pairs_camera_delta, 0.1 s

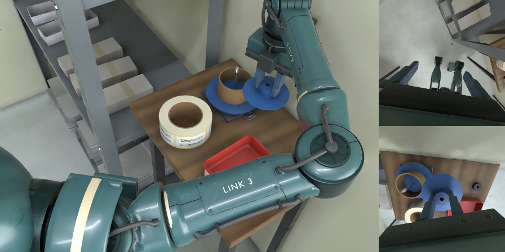R 172 -88 816, -1 61 79, 79 49 -37, 31. L -433 -195 715, -1 62 78, 99 13 -9, 110. Base. Camera 712, 1 -62 -78

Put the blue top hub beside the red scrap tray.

R: position x=+21 y=+44 z=+7 rotation rx=-0.2 ry=+0.0 rz=+0.0 grip=-30 | L: position x=+0 y=+0 z=+0 | base forward=+0 left=+0 turn_left=+0.0
